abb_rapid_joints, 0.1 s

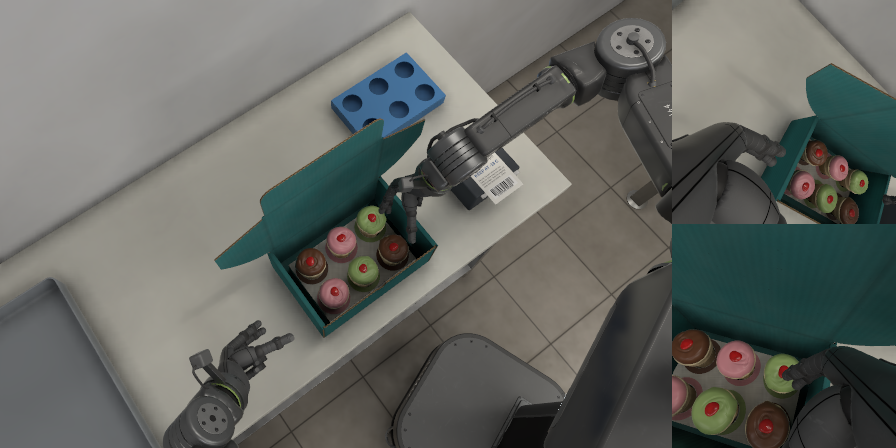R joints 83 50 -97 117 71 -63 114, 463 -97 176, -24 59 -77, 74 -41 -54, 81, tips 12 -11 103, 20 89 104, 5 90 106, -8 34 55, -18 33 50. L joints 104 61 -117 93 138 -51 61, 520 197 267, -28 -91 -31, -60 -8 79, 81, tips 13 10 103, 20 -89 104, 5 -89 106, -8 -34 56, -18 -32 50. Torso joints 861. Base. Camera 371 253 1139, 18 -28 -94, -83 -55 1
T_ROB_R: MoveAbsJ [83.2,49.9,-97.0,116.7,70.9,-63.1,113.5], vmax, fine, tool0;
T_ROB_R: g_MoveTo 80.6;
T_ROB_R: Set_thumb [12.4,-10.5,103.1];
T_ROB_R: Set_index [20.2,89.1,104.3];
T_ROB_R: Set_middle [5.2,89.7,105.5];
T_ROB_R: Set_ring [-8.1,33.7,55.5];
T_ROB_R: Set_little [-18.3,33.3,49.6];
T_ROB_L: MoveAbsJ [103.8,61.0,-117.4,93.1,137.8,-51.0,61.1], vmax, fine, tool0;
T_ROB_L: g_MoveTo 80.6;
T_ROB_L: Set_thumb [12.7,10.3,103.3];
T_ROB_L: Set_index [20.1,-88.7,104.5];
T_ROB_L: Set_middle [5.4,-89.1,105.7];
T_ROB_L: Set_ring [-8.0,-34.1,55.5];
T_ROB_L: Set_little [-17.6,-32.5,49.7];
Set_torso [861.3];
Set_base [0.0,0.0,0.0];

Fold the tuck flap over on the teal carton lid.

T_ROB_R: MoveAbsJ [82.2,52.3,-93.6,114.4,80.5,-62.8,119.9], vmax, fine, tool0;
T_ROB_R: Set_thumb [12.4,-10.8,103.6];
T_ROB_R: Set_index [20.3,89.0,104.5];
T_ROB_R: Set_middle [5.1,89.1,105.3];
T_ROB_R: Set_ring [-8.1,33.8,55.6];
T_ROB_R: Set_little [-18.2,33.1,49.0];
T_ROB_L: MoveAbsJ [103.9,61.0,-117.4,93.0,137.9,-50.9,61.2], vmax, fine, tool0;
T_ROB_L: Set_thumb [12.8,10.6,103.4];
T_ROB_L: Set_index [20.0,-89.3,104.5];
T_ROB_L: Set_middle [5.3,-89.3,105.7];
T_ROB_L: Set_ring [-8.1,-34.2,54.8];
T_ROB_L: Set_little [-17.4,-32.4,49.6];
Set_base [0.0,-0.1,0.0];
